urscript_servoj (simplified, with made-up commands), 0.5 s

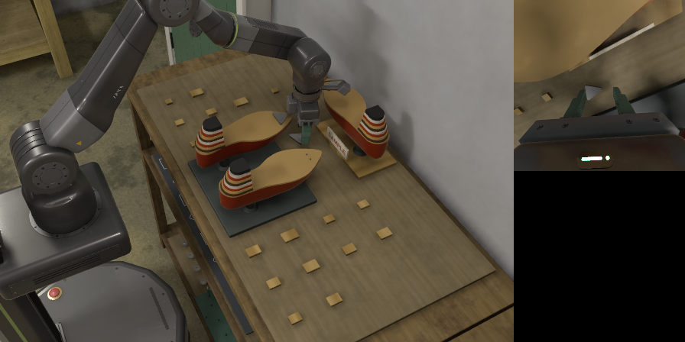R joints -1 53 66 0 61 22, 664 -55 905, 0 0 -100, -36 -93 0, 51. Torso joints 467. Base. Camera 106 -909 1919, 29 59 -76, 90 -44 0
servoj([-0.0172, 0.9174, 1.1600, -0.0001, 1.0634, 0.3855])
rq_move(137)
set_torso([0.467])
set_base([0.000, 0.000, 0.0000])

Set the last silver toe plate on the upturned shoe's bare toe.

servoj([-0.0355, 0.9542, 1.1556, 0.0002, 1.0324, 0.3899])
set_base([0.000, 0.000, 0.0005])
